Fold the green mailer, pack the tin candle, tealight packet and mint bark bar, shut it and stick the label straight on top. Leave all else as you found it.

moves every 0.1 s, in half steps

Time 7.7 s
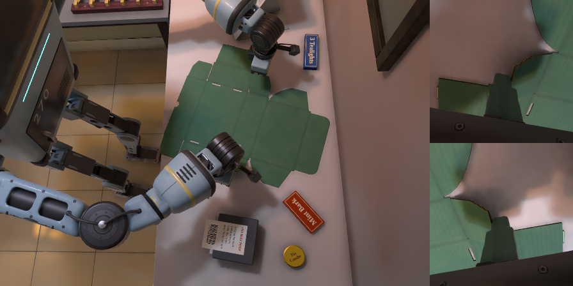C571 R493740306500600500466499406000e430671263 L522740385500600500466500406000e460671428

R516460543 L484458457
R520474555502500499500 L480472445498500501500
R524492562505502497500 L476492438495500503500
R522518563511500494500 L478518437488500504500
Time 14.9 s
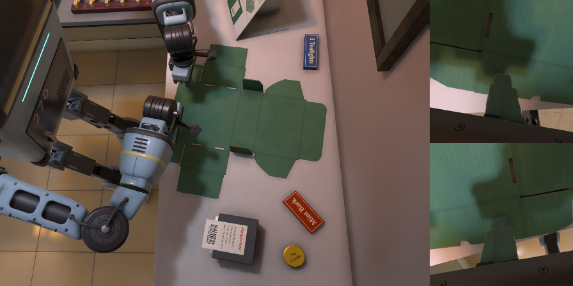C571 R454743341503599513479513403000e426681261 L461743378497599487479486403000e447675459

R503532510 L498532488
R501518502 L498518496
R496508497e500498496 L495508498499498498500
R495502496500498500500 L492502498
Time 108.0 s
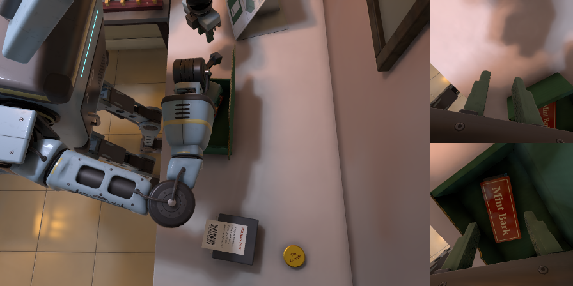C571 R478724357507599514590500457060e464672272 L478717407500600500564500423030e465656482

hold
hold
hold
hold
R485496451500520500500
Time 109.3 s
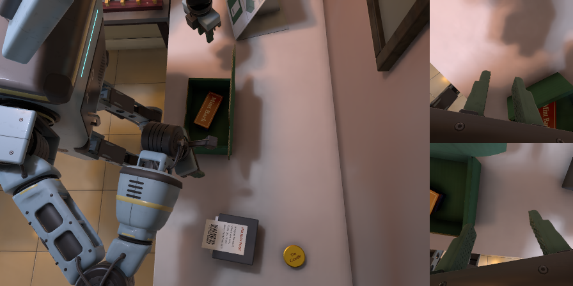C571 R473714304520598502523497403071e435665233 L478717407500600500564500423030e465656482

R545470390498574496503
R558476396500574496500
R570480401499574494503
R580490407498572496500
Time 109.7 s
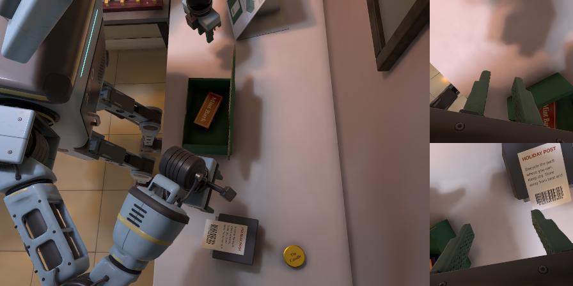C571 R486709281520597490466497406077e426661227 L478717407500600500564500423030e465656482

R586502415498568496500e522496511
R590514422497564495500e532500517
R592522426499560494504
R592532430500556496500
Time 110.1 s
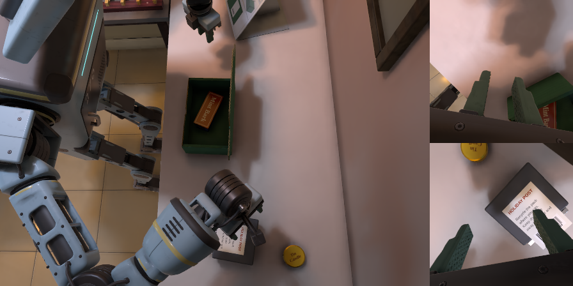C571 R506712264515597481425499433081e432662230 L478717407500600500564500423030e465656482

R590542436498550496500
R589550438498540496500
R587556442498528496500
R579556449499514498500
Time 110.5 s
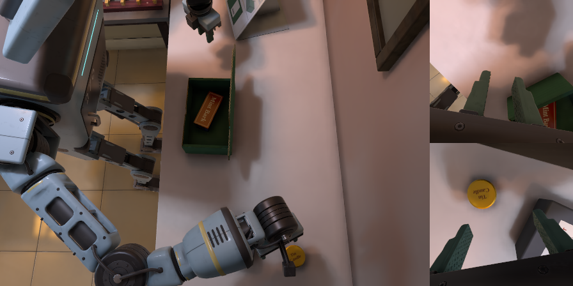C571 R525723250510597477410499457081e443667240 L478717407500600500564500423030e465656482

R571556455499504498500e551510557
R553542467497500499500e541500546
R525518487e519500524
R506506499e503502505
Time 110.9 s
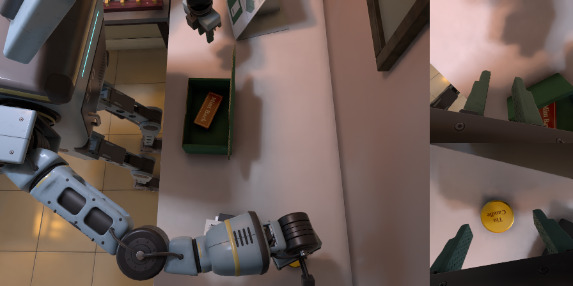C571 R534730244510597477409499459081e452668249 L478717407500600500564500423030e465656482

hold
hold
hold
R501500502
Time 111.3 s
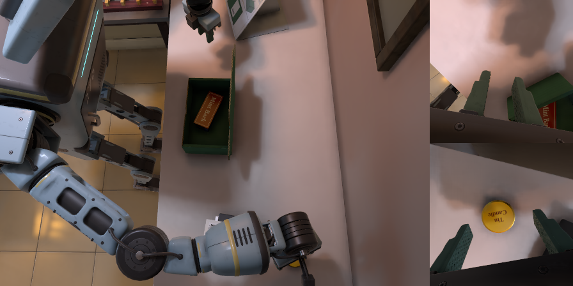C571 R534730244510597476409500458081e452668249 L478717407500600500564500423030e465656482

R502500504
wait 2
R502500499
hold
R500508500500500500489
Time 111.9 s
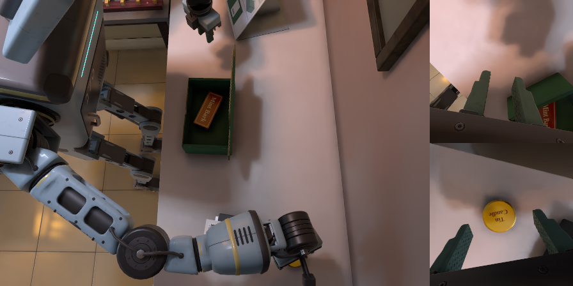C571 R535730245510597476409499458081e452668250 L478717407500600500564500423030e465656482

R504544500
R507580501
R505582502
R503560501
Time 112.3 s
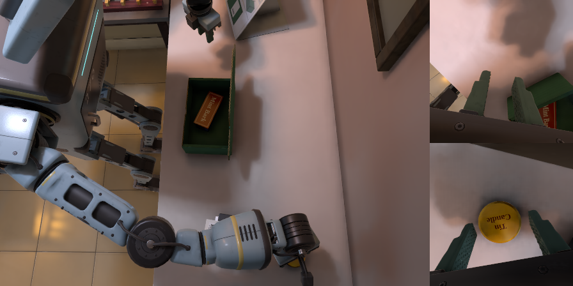C571 R536744245510597476409499458070e454674255 L478717407500600500564500423030e465656482

R500530500
hold
hold
hold
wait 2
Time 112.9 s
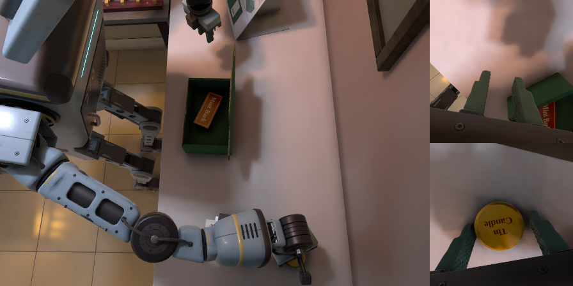C571 R536748245510597476409500458070e455676257 L478717407500600500564500423030e465656482

R499500498
hold
hold
hold
R498500501500500500497
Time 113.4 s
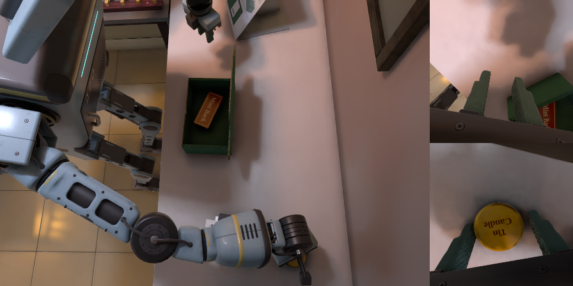C571 R536748245510597476409500458070e455676257 L478717407500600500564500423030e465656482

hold
R500500500500500500497
hold
R500500500500500500497
